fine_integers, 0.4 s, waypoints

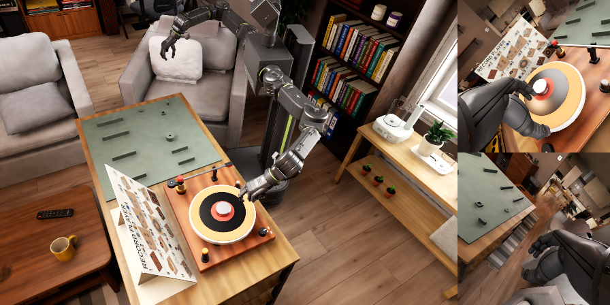R 522 -283 181, 0 0 -100, 94 34 0, 31, tips 13 18 105, 20 61 105, 6 61 106, -8 34 56, -18 32 50. L 296 726 187, 0 -1 -100, -100 -3 0, 60, tips 13 -3 104, 20 -76 106, 5 -75 105, -8 -33 56, -18 -32 50. Base. Camera 556 1308 1067, -18 -66 -73, -98 20 6
52246,-28262,18096,17984,25717,-55,3077,1276,1759,10482,2048,6069,10516,573,6124,10554,-842,3403,5572,-1801,3239,5004,29633,72600,18697,22548,-21777,68,5979,1258,-311,10429,2015,-7566,10554,519,-7533,10549,-824,-3344,5557,-1804,-3244,5029,0,0,0

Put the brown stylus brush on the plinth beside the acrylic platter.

52266,-28246,18091,17989,25729,-56,3066,1292,1762,10485,2045,6073,10514,575,6118,10557,-842,3402,5573,-1768,3256,4940,29355,76138,18491,23242,-21094,-79,5967,1272,-350,10418,2013,-7583,10553,514,-7523,10549,-828,-3340,5549,-1788,-3235,5037,-1,-9,5
